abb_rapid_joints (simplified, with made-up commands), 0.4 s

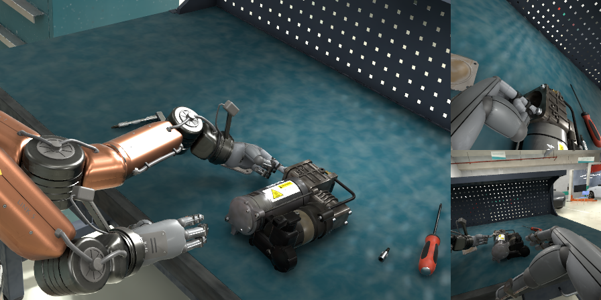R joints 2 27 -11 115 -89 -51 96, 503 -84 177, -4 86 -51, 97 15 18, 81, tips 13 -10 103, 18 89 104, 3 90 105, -11 90 102. L joints -34 107 -99 97 -20 -51 -151, 686 264 65, 89 -41 -18, -29 -83 47, 0, tips 18 -37 67, 15 -37 103, 5 -37 62, -9 -34 55. Torso joints 28. Camera 592 -945 874, -1 84 -54, 99 8 9
T_ROB_R: MoveAbsJ [2.3,27.4,-11.4,115.1,-88.7,-51.2,95.8], v10, fine, tool0;
T_ROB_R: g_MoveTo 80.6;
T_ROB_R: Set_thumb [12.5,-10.3,103.3];
T_ROB_R: Set_index [17.8,89.0,104.3];
T_ROB_R: Set_middle [3.3,89.6,105.3];
T_ROB_R: Set_ring [-10.6,89.9,102.2];
T_ROB_L: MoveAbsJ [-33.6,107.4,-98.8,96.7,-20.2,-50.6,-151.0], v10, fine, tool0;
T_ROB_L: g_MoveTo 0.0;
T_ROB_L: Set_thumb [18.0,-36.7,67.5];
T_ROB_L: Set_index [15.0,-36.8,103.2];
T_ROB_L: Set_middle [4.8,-36.8,62.2];
T_ROB_L: Set_ring [-8.6,-33.9,55.3];
Set_torso [28.2];

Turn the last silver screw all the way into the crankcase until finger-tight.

T_ROB_R: MoveAbsJ [2.4,27.4,-11.4,115.1,-88.7,-51.2,95.7], v10, fine, tool0;
T_ROB_L: MoveAbsJ [-34.5,106.0,-99.4,97.2,-22.2,-50.7,-150.2], v50, fine, tool0;
T_ROB_L: Set_thumb [18.0,-36.9,67.3];
T_ROB_L: Set_index [14.7,-38.5,104.2];
T_ROB_L: Set_middle [4.8,-36.5,62.7];
T_ROB_L: Set_ring [-8.6,-33.9,55.2];
